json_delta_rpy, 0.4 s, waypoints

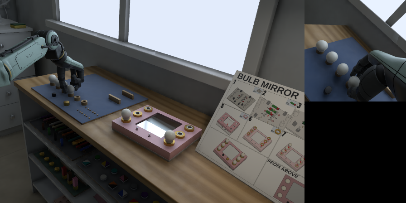R 520 217 48, 0 0 -100, 97 26 0, 29, tips 19 31 149, 31 78 151, 8 80 150, -13 49 79. Base. Camera -21 -716 498, 69 58 -43, 67 -74 9

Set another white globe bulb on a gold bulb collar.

{"arm": {"position": {"x": 0.2, "y": -0.1, "z": -0.2}, "grip": 0.10, "thumb": {"thumb_x": 0.9, "thumb_y": 11.9, "thumb_z": -3.0}, "index": {"index_x": -1.0, "index_y": -6.0, "index_z": -2.1}, "middle": {"middle_x": 0.0, "middle_y": -4.9, "middle_z": -1.8}, "ring": {"ring_x": 0.0, "ring_y": 0.0, "ring_z": -4.0}}}
